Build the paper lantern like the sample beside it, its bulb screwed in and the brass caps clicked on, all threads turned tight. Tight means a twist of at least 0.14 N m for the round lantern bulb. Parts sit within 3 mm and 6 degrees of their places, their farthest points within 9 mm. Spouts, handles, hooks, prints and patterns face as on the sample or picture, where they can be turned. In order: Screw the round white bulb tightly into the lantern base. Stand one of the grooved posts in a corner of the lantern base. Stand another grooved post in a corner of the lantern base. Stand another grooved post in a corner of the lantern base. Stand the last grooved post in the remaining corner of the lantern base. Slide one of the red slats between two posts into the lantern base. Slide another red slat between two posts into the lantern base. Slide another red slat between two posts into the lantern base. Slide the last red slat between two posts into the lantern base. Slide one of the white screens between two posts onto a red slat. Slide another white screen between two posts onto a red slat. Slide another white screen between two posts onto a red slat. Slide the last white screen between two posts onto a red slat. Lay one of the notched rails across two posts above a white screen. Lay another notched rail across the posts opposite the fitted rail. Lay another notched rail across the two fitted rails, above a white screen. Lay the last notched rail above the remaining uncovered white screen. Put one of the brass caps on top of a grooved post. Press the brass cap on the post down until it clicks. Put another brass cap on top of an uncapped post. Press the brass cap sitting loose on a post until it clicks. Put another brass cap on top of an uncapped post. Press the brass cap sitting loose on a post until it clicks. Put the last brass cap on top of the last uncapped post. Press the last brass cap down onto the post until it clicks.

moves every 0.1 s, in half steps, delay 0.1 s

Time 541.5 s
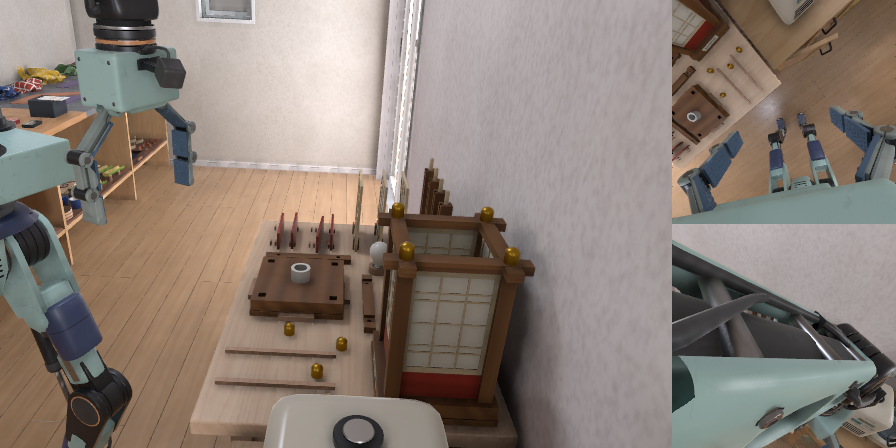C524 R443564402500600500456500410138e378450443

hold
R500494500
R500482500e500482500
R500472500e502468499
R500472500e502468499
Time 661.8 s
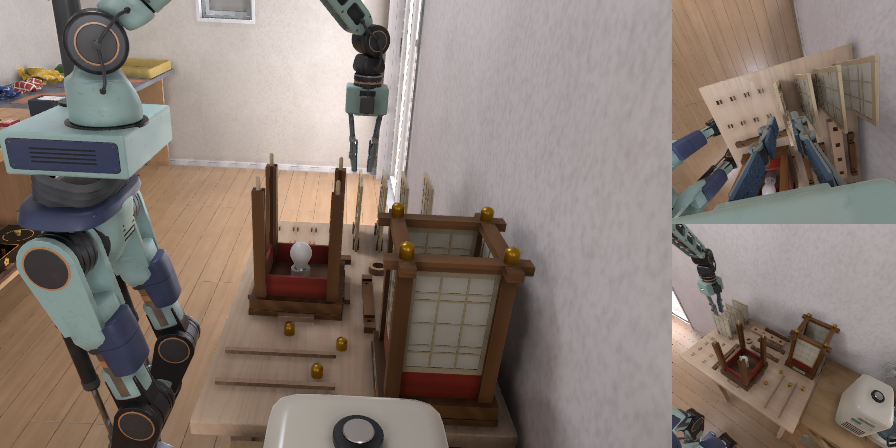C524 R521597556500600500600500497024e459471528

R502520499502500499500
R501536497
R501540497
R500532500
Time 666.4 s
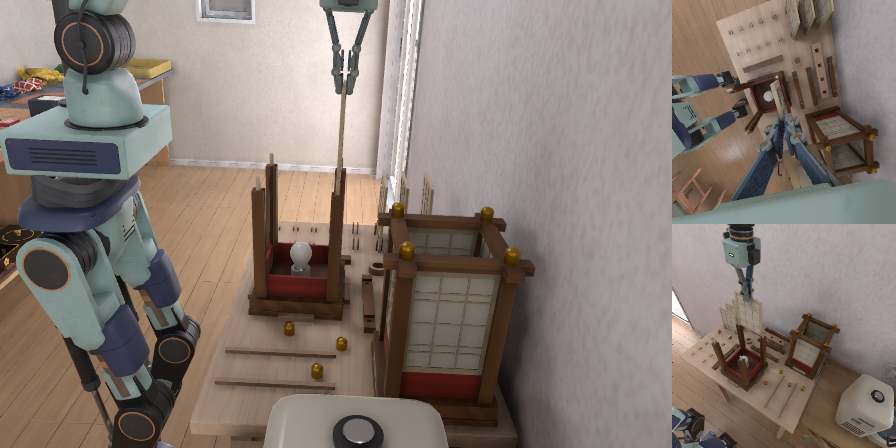C524 R506540489500600500600500495005e423443499

R501516502
hold
R500502500
hold
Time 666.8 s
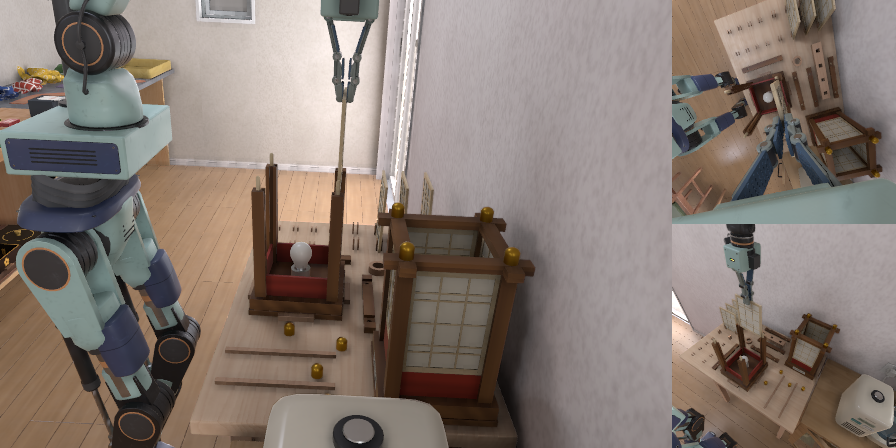C524 R506543489500600500600500495005e424443499

hold
hold
R496524498502500499500
R495554496
R496580498501500497500
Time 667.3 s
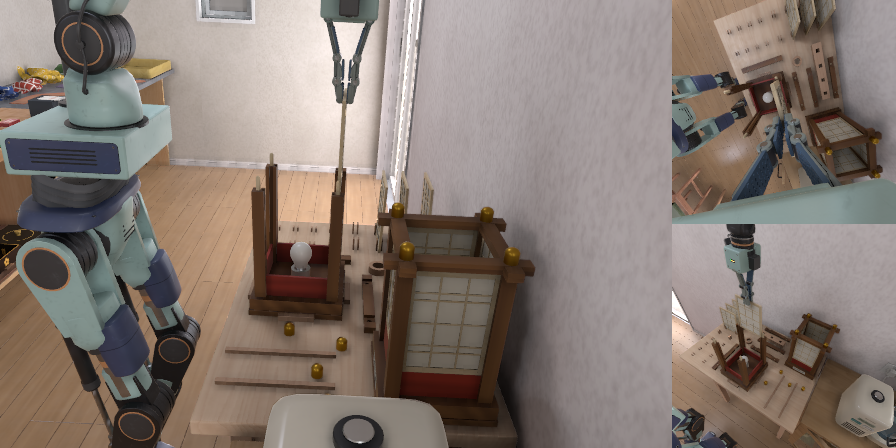C524 R506547489500600501600500495005e426444499

R500594500
R500602500
R500602500
R498596501
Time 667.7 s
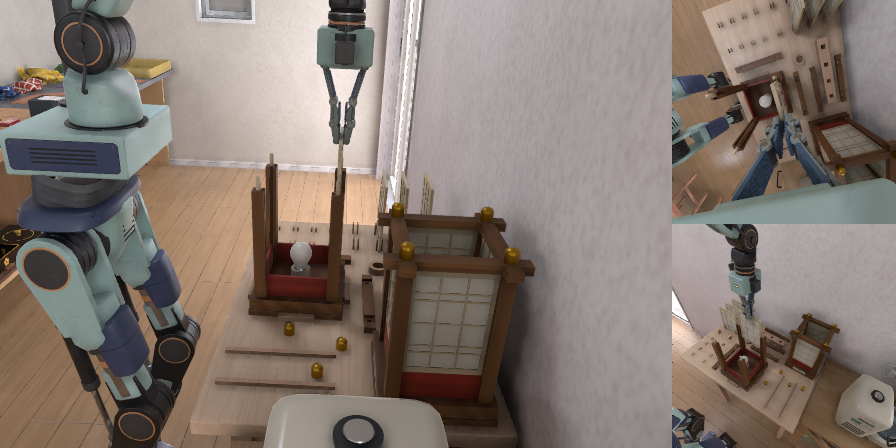C524 R506568489501600501600499495005e435448498

R498584501
R500560500
R499538498
R500516500
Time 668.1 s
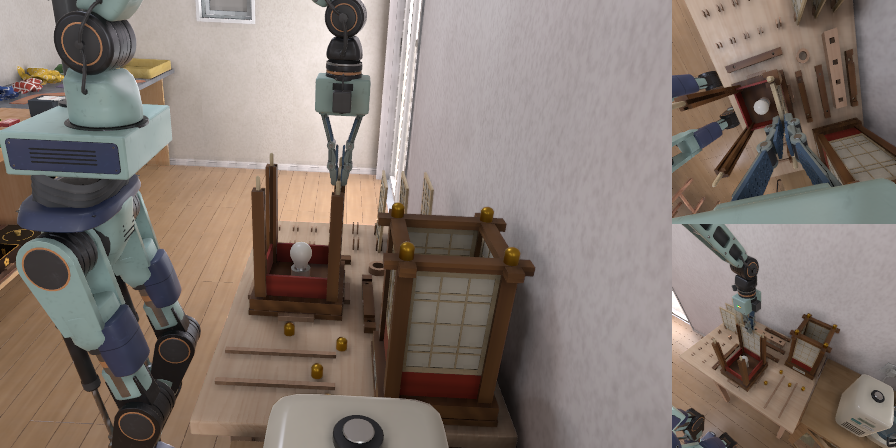C524 R506584489501600501600499495005e443453497

hold
R500504500
hold
R500504500500500500510
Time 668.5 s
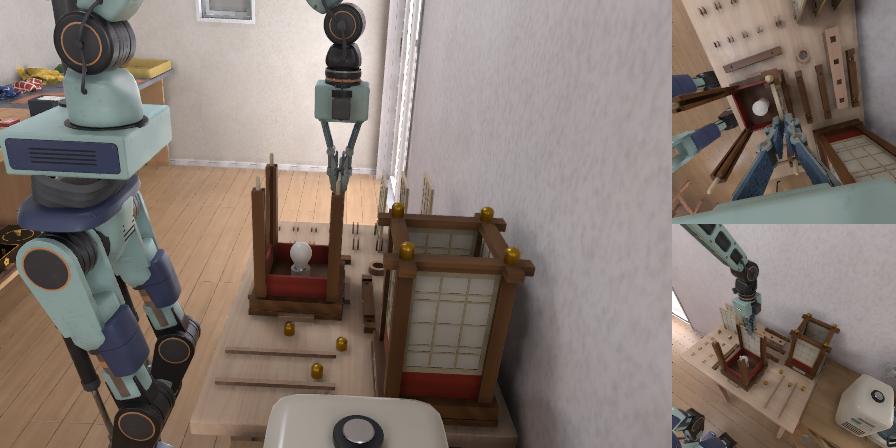C524 R505585489501600501600499495005e443453497

R500504500500500500508
hold
hold
hold
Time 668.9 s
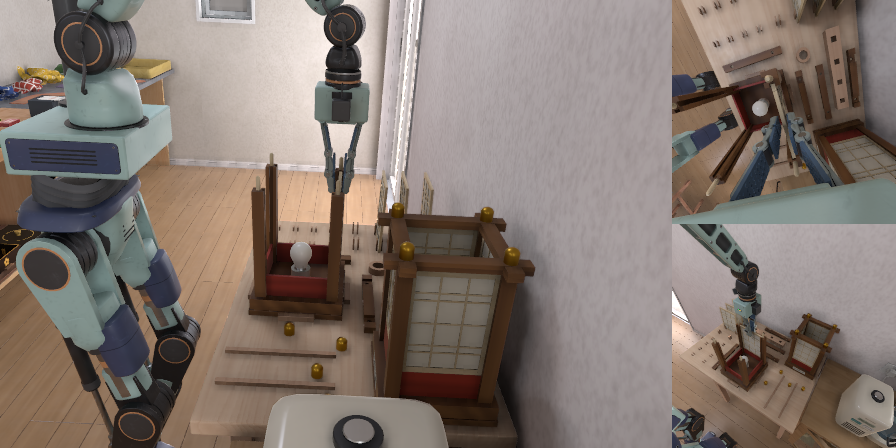C524 R505586489501600501600499495014e443453497

hold
R500478500
R501456502
R503434510
R511426523501500502510
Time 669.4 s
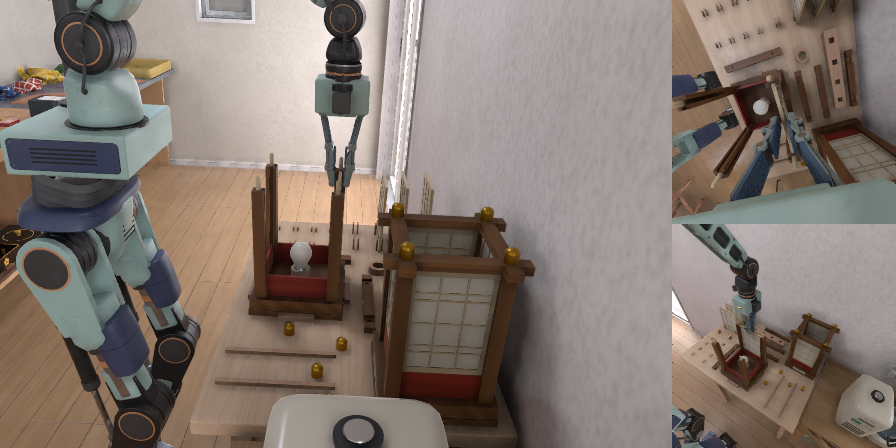C524 R506581489502600501600498495014e441451497

R524440553
R536468581e510504536
R543496597498498501500
R545518601
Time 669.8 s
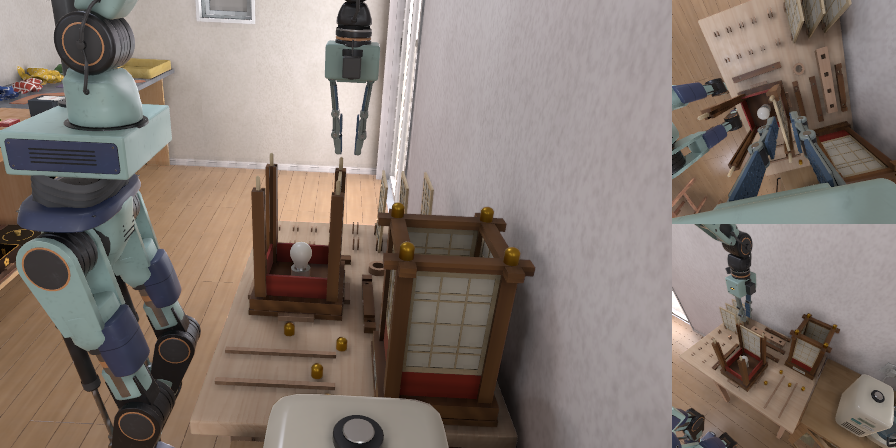C524 R512568502501600501600499495024e439450504

R544532599
R542536596
R542540596502498499500
R542542596
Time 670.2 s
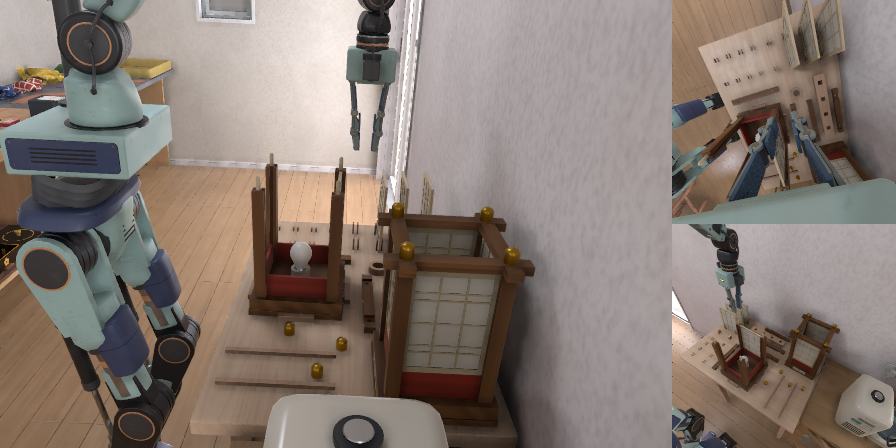C524 R521575524500600500600500496024e450459513

R543544593
R541546594
R539554591499498498500
R535558579
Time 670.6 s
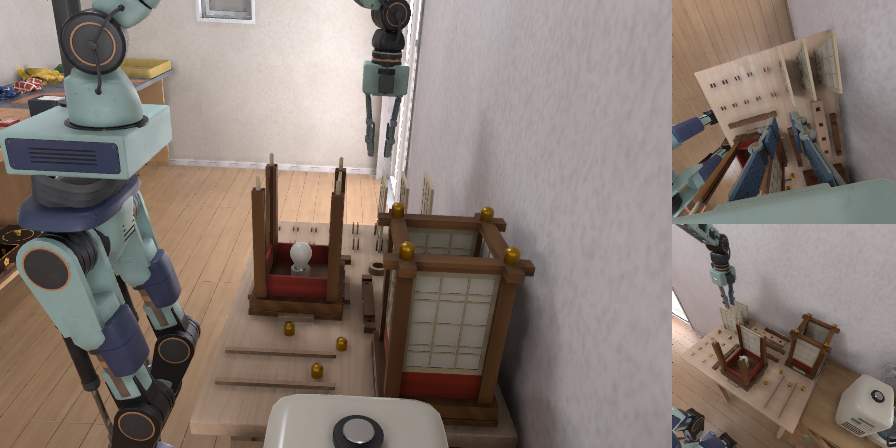C524 R531585545500600500600500497024e461472524

R523556551
R512548525
R506526506
hold
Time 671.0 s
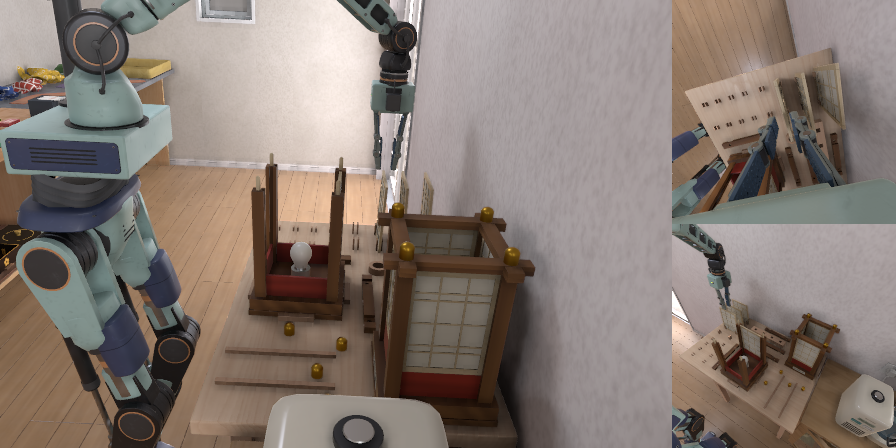C524 R535596555500600500600500497024e465481529

R499500498502500499500
hold
R500502500
R500518500
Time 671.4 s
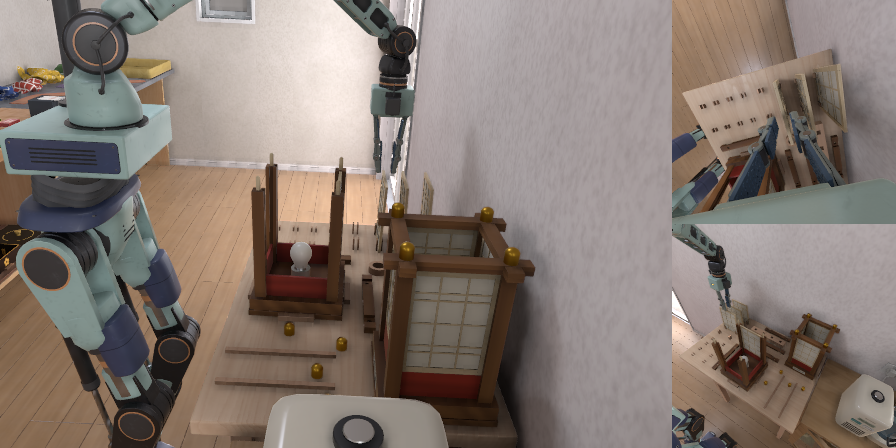C524 R535597555501600500600499497024e465480528

R500536500
R500540500
R501534502
R500518500
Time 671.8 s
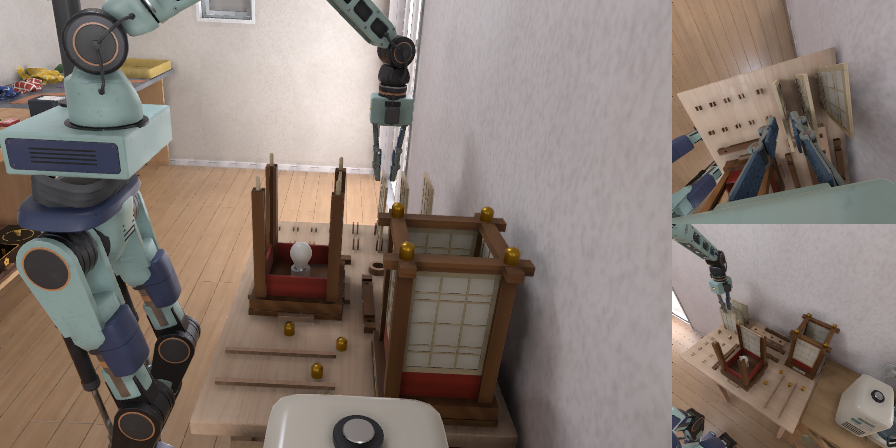C524 R535604555500600500600500497024e468485529

R500506500
hold
R500500500500498500476
hold
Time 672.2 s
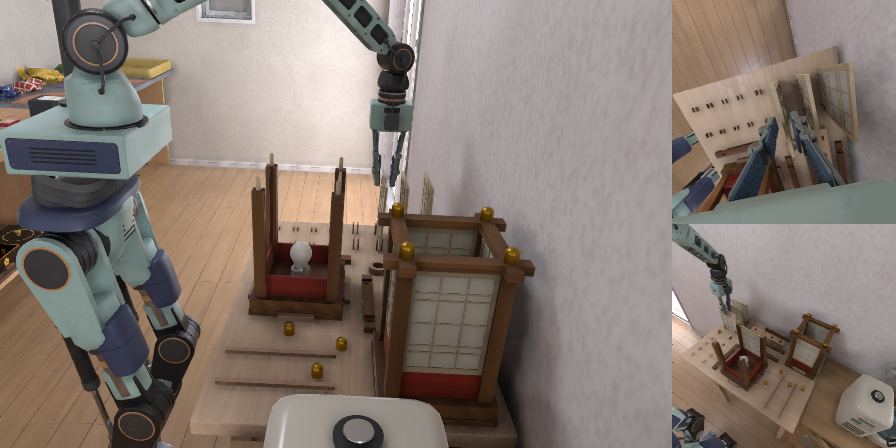C524 R535605555501600500600500497024e468485529

hold
hold
hold
hold
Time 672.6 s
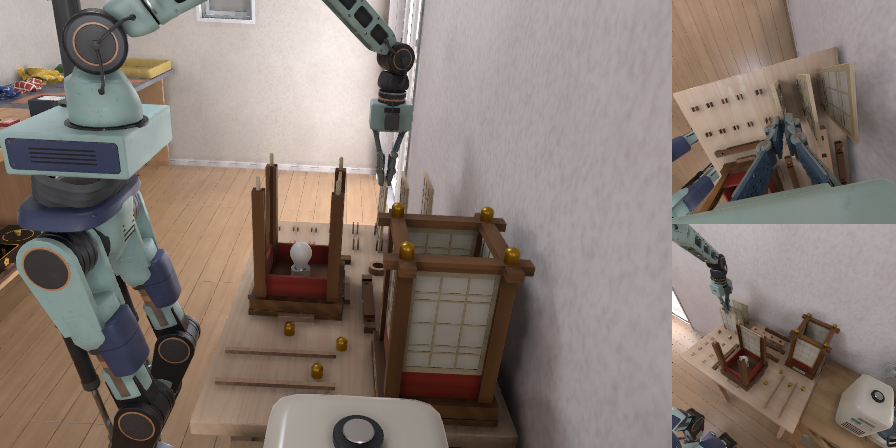C524 R535605555500600500600500498005e468485529

hold
hold
R500478500
R500454500
R498432497502504499500
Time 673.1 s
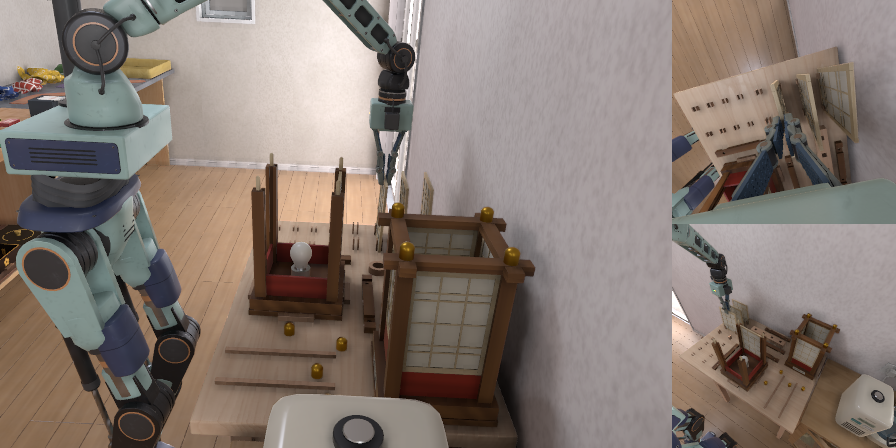C524 R535602555500600500600500498005e467482528

R492424491500510500500e469454495
R473414474500526500500e454436492
R455412459500542500500
R446412444499552503500
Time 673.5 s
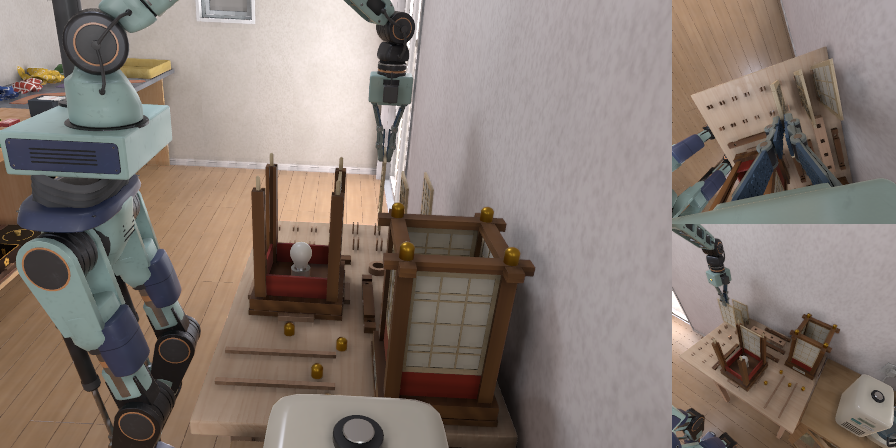C524 R531585551502600501599499484005e456468526

R443416438499558503500
R441420439499558503500
R439420440499558503500
R440420438499560503500
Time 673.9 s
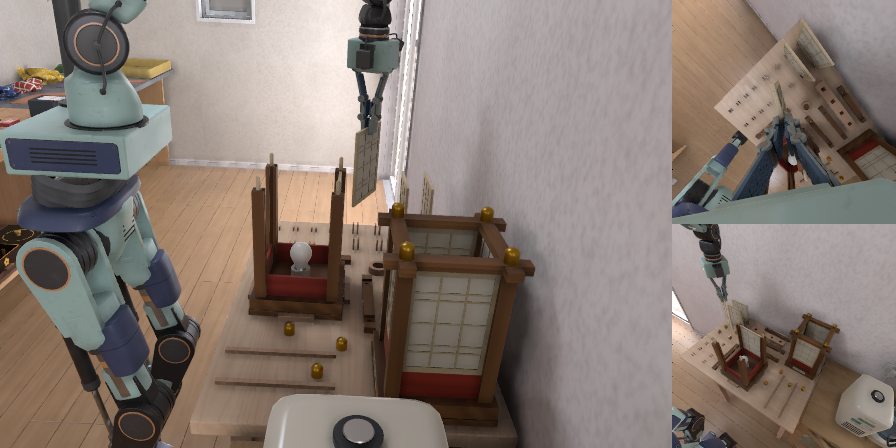C524 R519566538502600501583499444005e440453519

R441422439498560504500
R441420439498560504500
R441418439499560503500
R441420439499558503500
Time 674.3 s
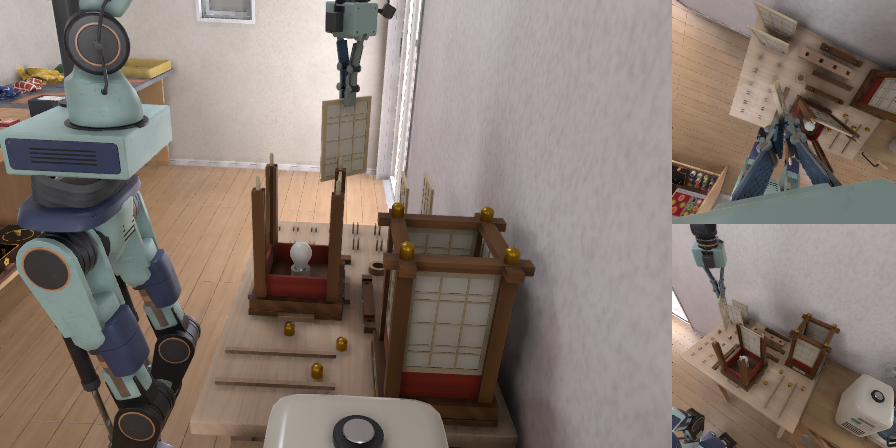C524 R506548525501600500550500413005e422443512

R440420438499558503500
R444430440499556503500
R450444446499552503500
R464488463498538501500
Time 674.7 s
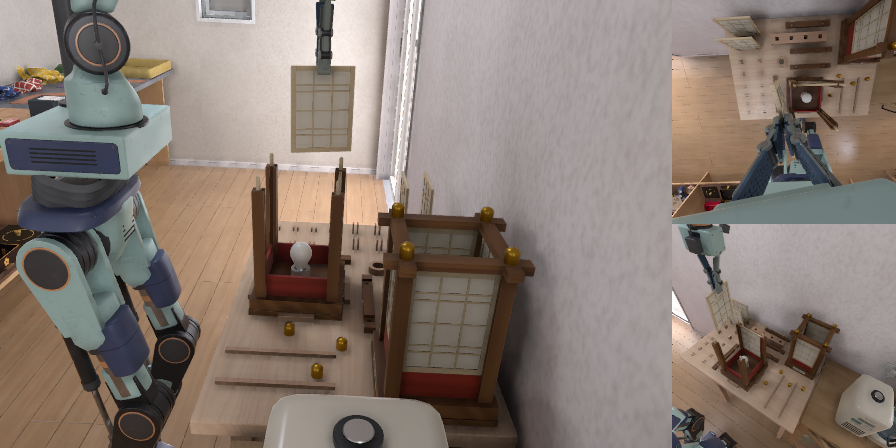C524 R493532512501600501509501400005e406439504

R482530481498520501500
R495546491
R500540496498502501500
R499524498
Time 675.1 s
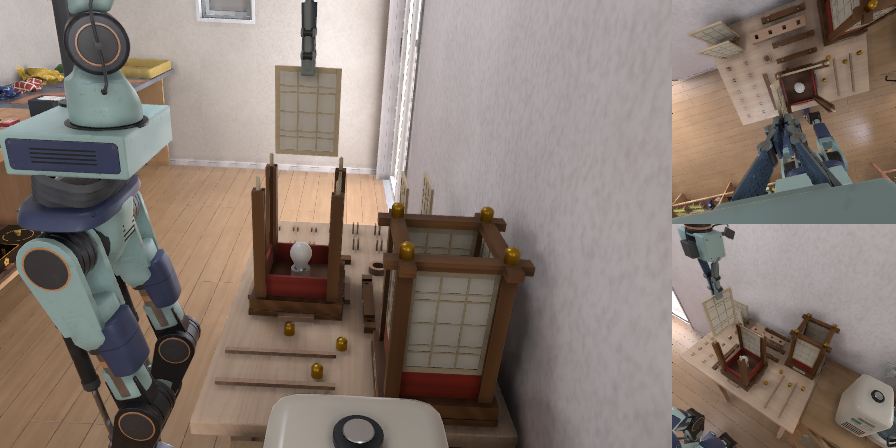C524 R489537508500600500495500400005e406439504

R500508500500500500500
hold
hold
R502506499
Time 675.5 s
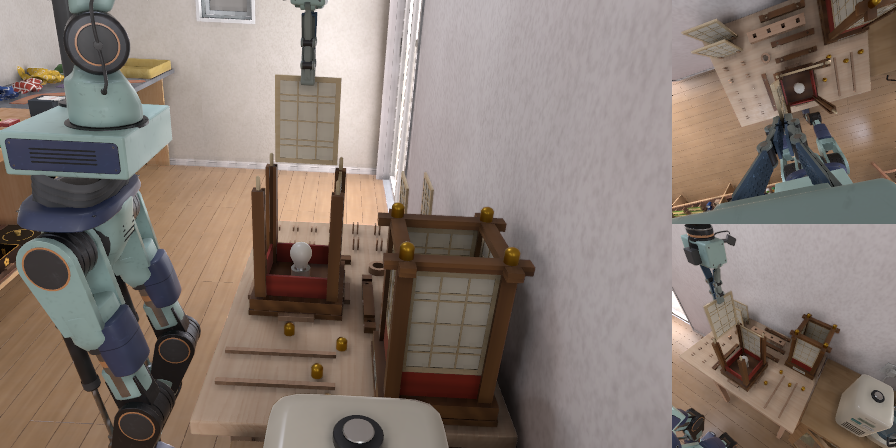C524 R489539508500600500495500400005e406439504

R501514497500502500500
R501516497
R499514498
R500508500
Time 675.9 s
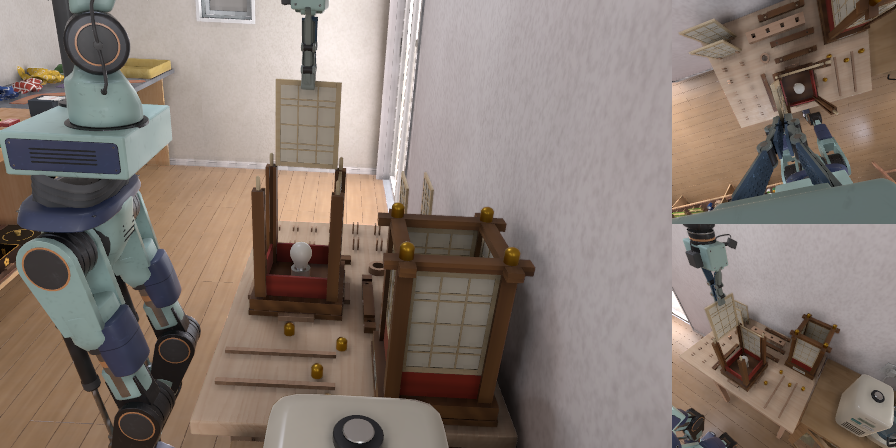C524 R489542507500600500494500400005e408439504

hold
R500500500
hold
hold
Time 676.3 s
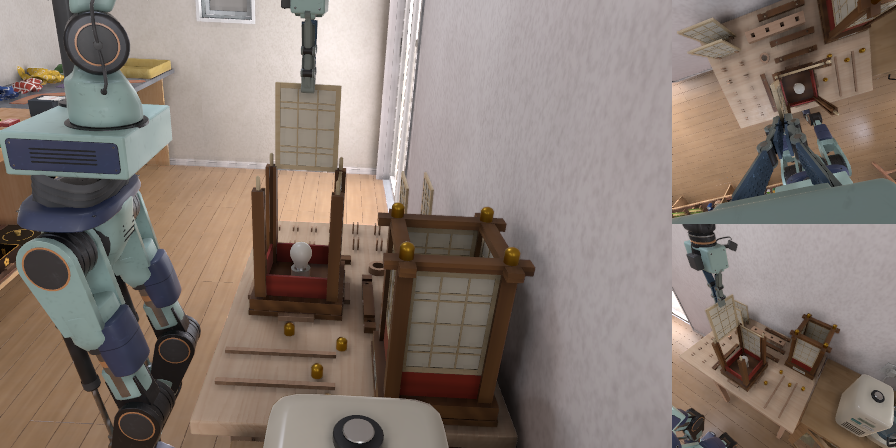C524 R489543507500600500494500400005e408439504

hold
R499524503
R500552504497498499500
R499580503
R500594500
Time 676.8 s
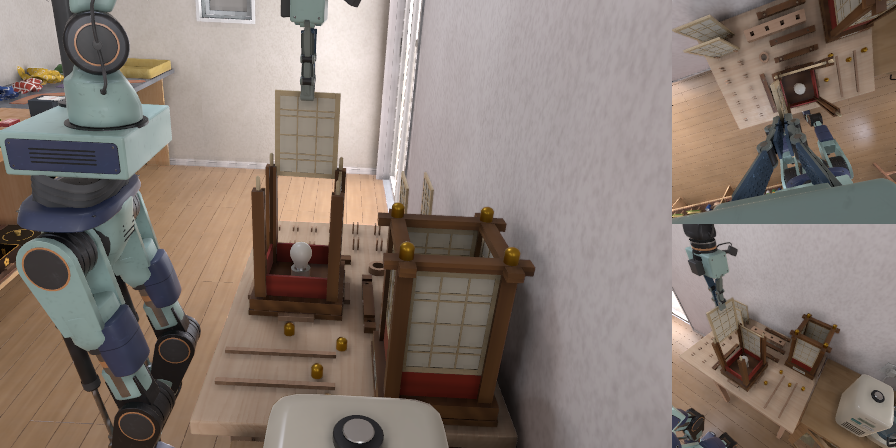C524 R489551508500600499495499400005e412440506

R499602498
R500602500
R500596500
R498588501e558524524
